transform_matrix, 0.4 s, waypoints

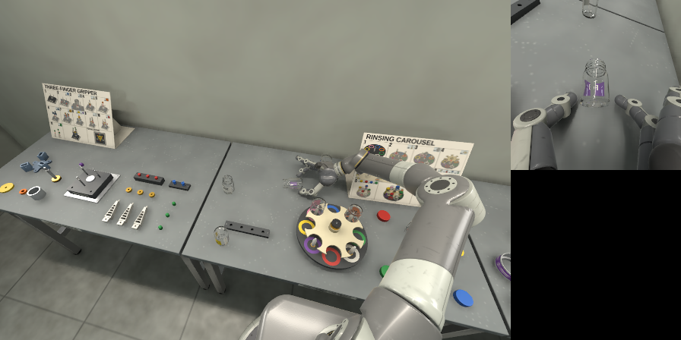R 703 130 32, -6 75 -66, 96 22 17, 67, tips 0 -46 176, 30 122 159, 0 45 178, -30 125 157. Base. Camera 16 176 855, 64 17 -75, 25 -97 0
matrix: -0.269 0.961 -0.057 0.703 0.624 0.219 0.750 0.130 0.734 0.166 -0.659 0.032; gripper: 0.067; thumb: 0.000 -0.046 0.176; index: 0.030 0.122 0.159; middle: 0.000 0.045 0.178; ring: -0.030 0.125 0.157
base: 0.000 0.000 0.000

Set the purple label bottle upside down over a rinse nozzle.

matrix: -0.252 0.966 -0.049 0.701 0.630 0.203 0.750 0.135 0.734 0.158 -0.660 0.030; gripper: 0.054; thumb: 0.000 -0.039 0.176; index: 0.030 0.125 0.157; middle: 0.000 0.036 0.179; ring: -0.030 0.124 0.157
